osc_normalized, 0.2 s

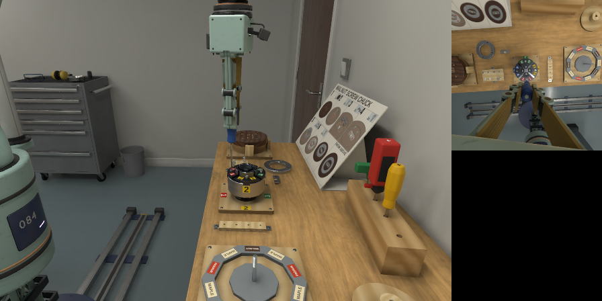R 714 68 235, 0 0 -100, -20 -98 0, 25. Camera 730 -645 432, -4 93 -38, 100 5 0

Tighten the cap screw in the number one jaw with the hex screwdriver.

[-0.001, -0.005, 0.000, -0.005, 0.002, -0.490, 1.00]
